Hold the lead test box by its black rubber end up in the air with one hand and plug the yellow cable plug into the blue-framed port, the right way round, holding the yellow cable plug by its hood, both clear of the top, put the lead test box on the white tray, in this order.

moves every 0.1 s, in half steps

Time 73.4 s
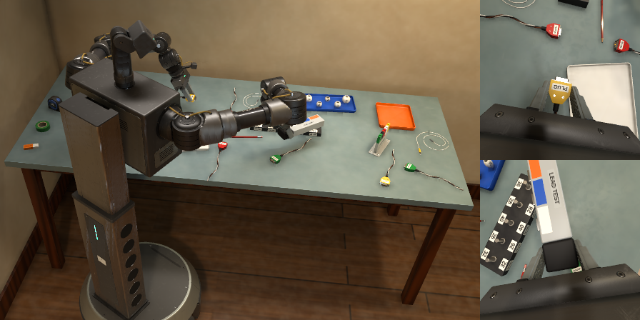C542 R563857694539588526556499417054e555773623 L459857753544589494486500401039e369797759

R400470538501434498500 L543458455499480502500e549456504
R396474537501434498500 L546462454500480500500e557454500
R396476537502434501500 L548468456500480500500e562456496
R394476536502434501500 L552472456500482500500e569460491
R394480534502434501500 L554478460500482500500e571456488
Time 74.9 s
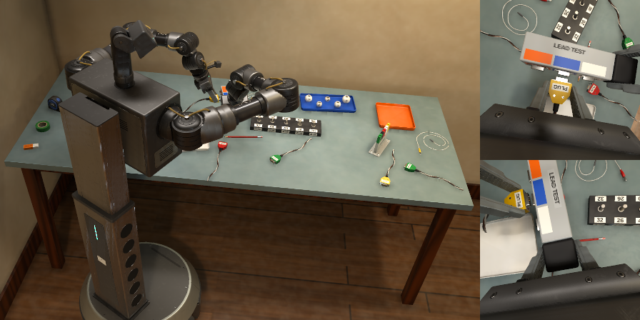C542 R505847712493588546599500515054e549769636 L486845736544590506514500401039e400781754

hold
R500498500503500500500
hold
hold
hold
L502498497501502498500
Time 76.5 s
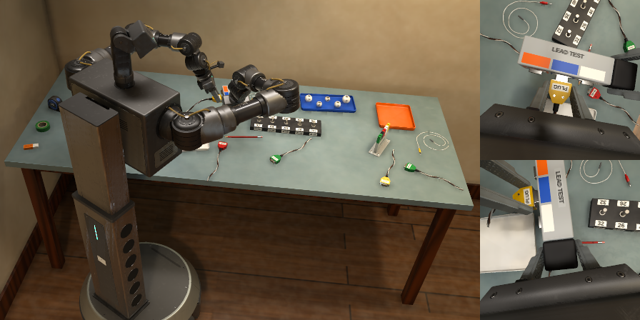C542 R505847713490589545597499524057e550770635 L490845737544589508515501401039e403781752

R479494505504478505490 L521496488499478494500
R478494503504482505490 L517498487499496494500
R478494503504484505490 L516496492499522494500
L514498498499538494500
L514498498499538494500
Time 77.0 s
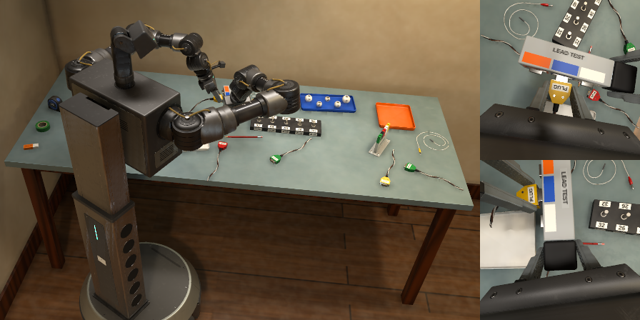C542 R506847713489589545596499527058e550770635 L491845737544589507513501401039e403781752

L515498493498514493500
R478494503 L517496487499486494500
L517496483499466494500
L517496483499466494500
L517498487499492494500
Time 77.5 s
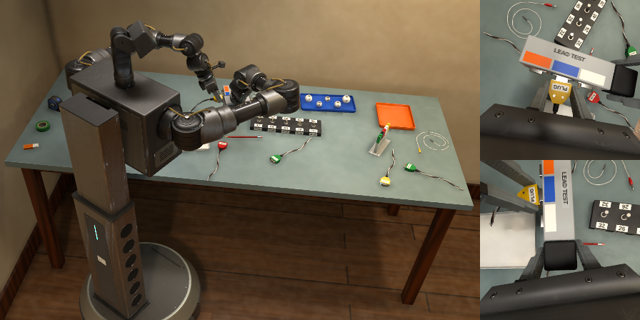C542 R506847713488589545596499528058e550770635 L491845736543589511523501403039e405781751

L515496493499520494500
L514496498498538493500
L512496497498538493500
L516496492498514493500
R479496502504486505500 L515496486499488494500
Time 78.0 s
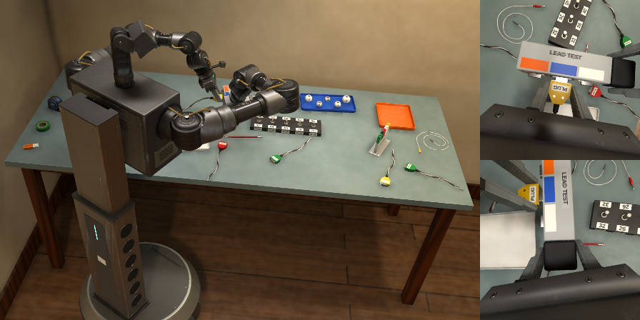C542 R505847714489589545596499527058e550770635 L491845738545589504507501400039e402781752

R484496498504494505500 L506496485499484494500
R488496496505506504500 L498496486498492496500
R492496497503514502500 L494496491497498498500
R497498498502518501500 L492498494498500499500
R502498497500516500500 L491498498
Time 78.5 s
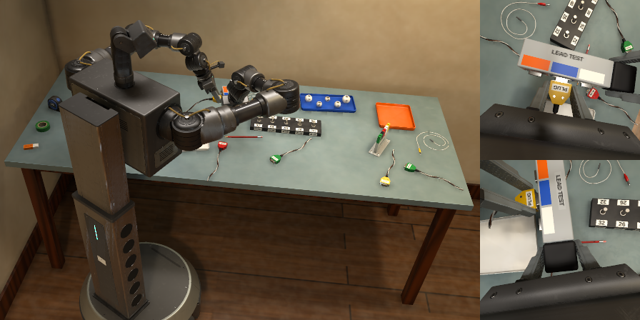C542 R504847713491588547598500518055e550770635 L490845736545589507514500401039e403781752

R508500496500512500490 L491498498500500500500
R507498498500506500490
R507498498501504498490
hold
hold
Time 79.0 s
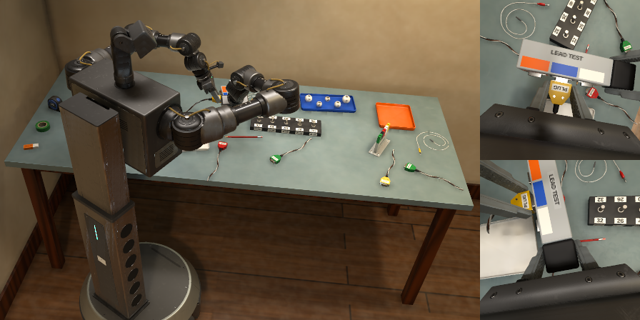C542 R505847712493588548599500515054e550770635 L489845735545589506514500401039e402782753

hold
hold
R503498500501502498500 L497500500
R500498500503500500500 L498498499500500500523
hold
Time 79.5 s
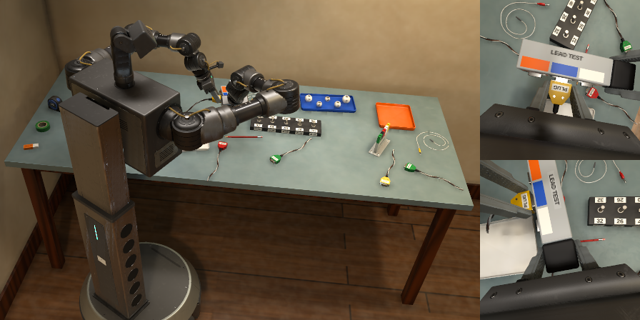C542 R505847713493587548599500515054e550770635 L489845735546589506514500401039e402782753

R498496499 L498498499
hold
R497496500502500501500
hold
L497496500
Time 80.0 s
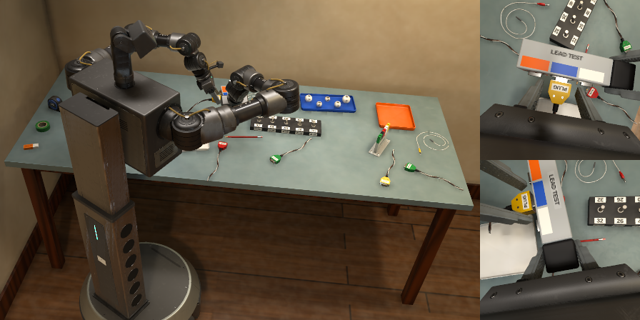C542 R505847713493588548599500515054e549770635 L489845735545589506514500401062e402782753

L486478499
L469456502e475456514
L450442511e457438518
R493496500502498501500e499494502 L436440520e439440522
R464498501502482501500 L424448529e422458525
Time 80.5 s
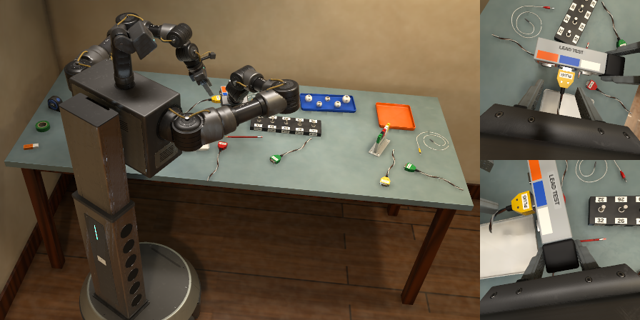C542 R504846712492588548599500516054e549770636 L479833738546589507514500401062e394772756

R430500504503464500500 L419456540e412450522
R396510503503450500500 L415472549e403464521
R380512504503442502500 L419480552e409480515
R374520502502438501500 L426492550e413500513
R376530503502436501500 L437496545e424504509
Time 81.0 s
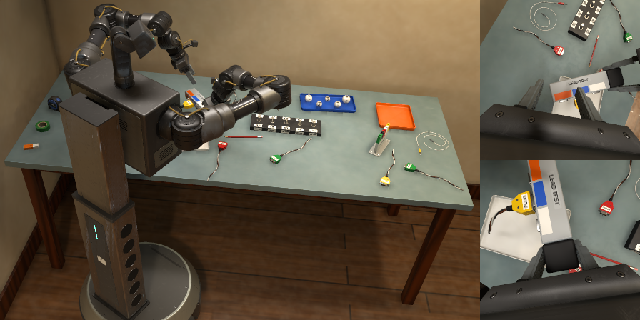C542 R478850713472588539581500558054e543772645 L460828749546589506514500401062e372765760

R380544501502436501500 L460502528e452504505
R390554501503438502500
R410566498503442502500 L500500500
R434574496503446502500
R461570496503456502500
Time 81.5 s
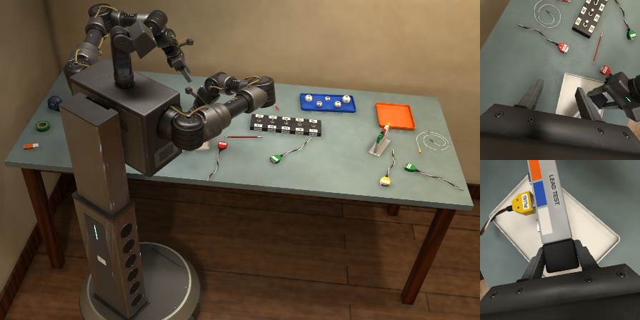C542 R455866713456587521542499591054e530783660 L457828752545589506514500401062e366766761

R478558496502466501500
R491534498502480501500
R498512499
hold
hold
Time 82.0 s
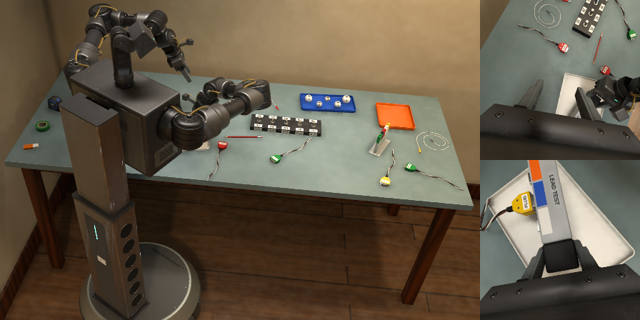C542 R453872713454587516531499595054e527787662 L457828752545589506514500401062e366766761

hold
R498512499498500503500
R498528499496500505500
R498536496
R500532500
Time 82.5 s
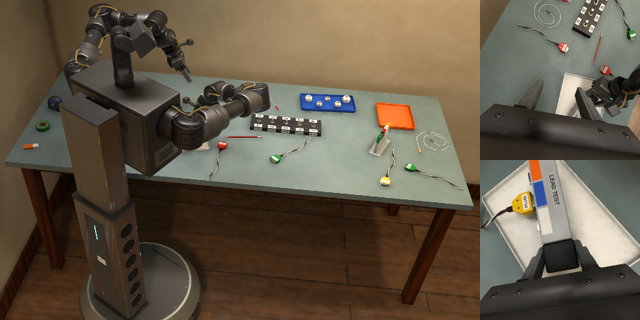C542 R453878713452587514531501595054e526791662 L457828752545589506514500401062e366766761

R500524497
R500518500498500499526
R498508499
hold
hold
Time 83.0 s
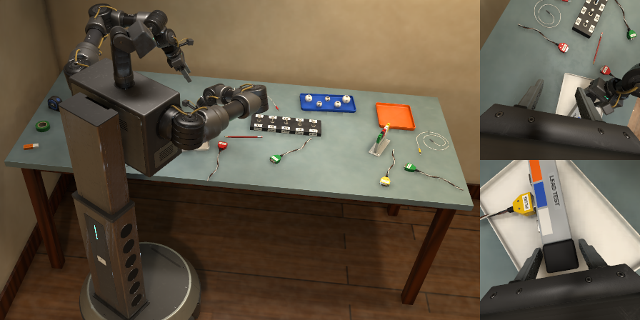C542 R453881713453587514531501595078e525793663 L456828752545589506514500401062e366766761

hold
hold
hold
hold
R511482495503500500500
R522460494
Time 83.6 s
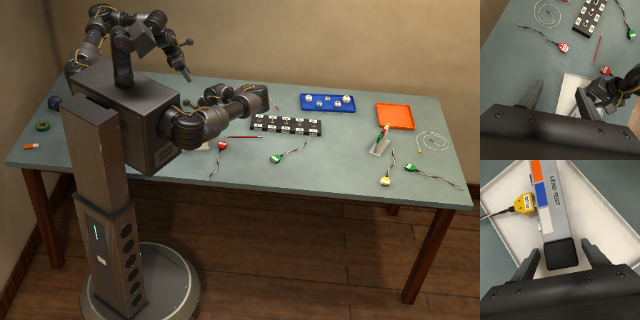C542 R454879712453587515531500595080e526793662 L456828752545589506514500401062e366766761

R532440491
R533430489
R529430491
R523436492500500500500
R515460493
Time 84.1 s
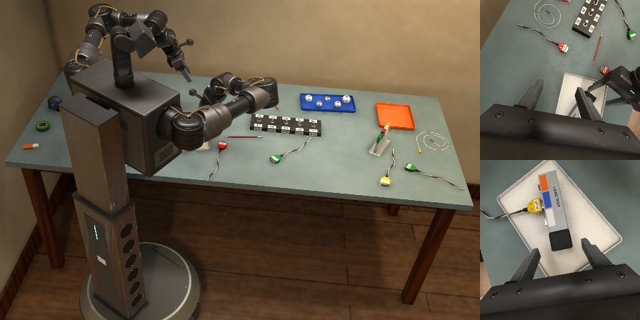C542 R461863710453587515531500595080e533782657 L457828752545589506514500401062e366766761

hold
hold
hold
hold
hold
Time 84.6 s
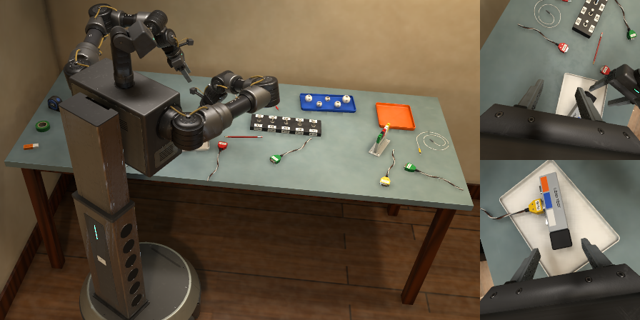C542 R461862710453587515531500595080e534780656 L457828752545589506514500401062e366766761

R500500500
hold
hold
hold
hold
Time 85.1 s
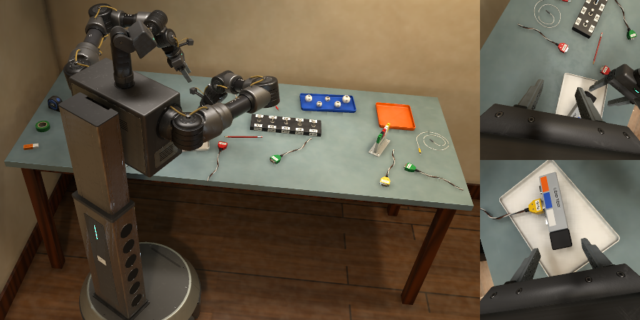C542 R461862710453587515531500595080e534780657 L457828752545589506514500401062e366766761

done
